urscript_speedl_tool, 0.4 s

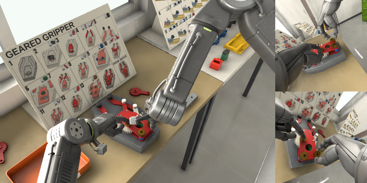R 50 611 463, 0 100 0, -13 0 99, 27, tips 12 20 104, 19 59 105, 5 59 105, -8 33 56, -18 33 50. L -54 636 426, 32 94 9, -40 22 -89, 0, tips 27 -65 79, 24 -94 102, 4 -33 53, -8 -32 49, -19 -32 46. Base. Camera 701, 1 72 69, 100 -1 0

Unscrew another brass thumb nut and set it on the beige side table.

speedl(in_tool([0.000, 0.002, 0.018, 0.01, 0.00, 0.00]), a=5) # right
rq_move(170) # right
set_thumb([0.000, 0.000, 0.000]) # right
set_index([0.000, 0.000, 0.000]) # right
set_middle([0.000, 0.000, 0.000]) # right
set_ring([0.000, 0.000, 0.000]) # right
set_little([0.000, 0.000, 0.000]) # right
speedl(in_tool([0.000, 0.000, 0.000, 0.00, 0.00, 0.00]), a=5) # left
rq_move(255) # left
set_thumb([0.000, 0.000, 0.000]) # left
set_index([-0.001, 0.004, -0.001]) # left
set_middle([0.000, 0.000, 0.000]) # left
set_ring([0.000, 0.000, 0.000]) # left
set_little([0.000, 0.000, 0.000]) # left
set_base([0.000, 0.000, 0.000])
